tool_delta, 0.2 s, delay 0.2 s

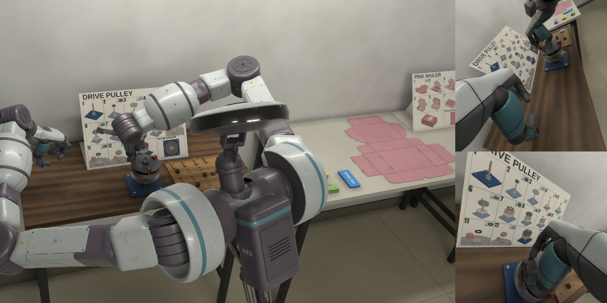R -191 1196 1546, 2 100 6, 23 -7 97, 0, tips 24 43 133, 28 71 136, 9 56 79. L -459 1174 1435, 1 100 0, -62 0 -78, 17, tips 24 -32 134, 26 -84 135, 9 -55 93. Camera 1326, 8 59 81, 99 -13 0

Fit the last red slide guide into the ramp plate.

R499500502501501498501t500505497i501494497m500499501 L500500500500500500501t500501500i500500500m500500500
